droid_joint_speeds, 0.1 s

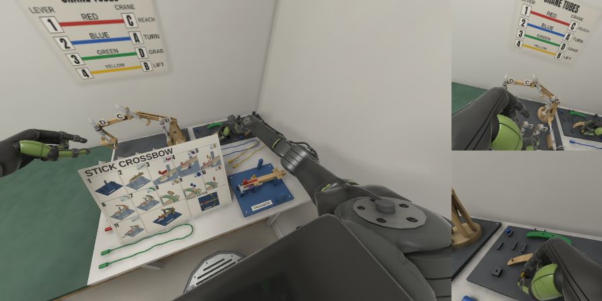R joints 49 30 -40 44 86 -42 0, 666 -245 35, 4 61 -79, 100 -8 0, 0, tips 15 38 125, 16 57 125, 6 44 68, -10 40 60, -21 40 55. L joints 57 74 -46 123 73 -47 83, 490 201 338, 19 -76 -62, -97 -25 1, 19, tips 15 -23 124, 15 -70 126, 6 -44 75, -10 -40 66, -21 -39 60. Torso joints 457. Base. Head -24 49. Camera 95 -31 624, 60 -27 -75, -41 -91 0

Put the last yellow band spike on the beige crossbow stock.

[0.01, 0.06, -0.02, 0.12, -0.05, -0.03, 0.13, 1.00, 0.000, 0.000, 0.000, 0.000, 0.000, 0.000, 0.000, 0.000, 0.000, 0.000, 0.000, 0.000, 0.000, 0.000, 0.000, 0.00, 0.00, 0.00, 0.00, 0.00, 0.00, 0.00, 0.80, 0.000, 0.000, 0.000, 0.000, 0.000, 0.000, 0.000, 0.000, 0.000, 0.000, 0.000, 0.000, 0.000, 0.000, 0.000, 0.000, 0.000, 0.000, 0.00, 0.00, 0.00]
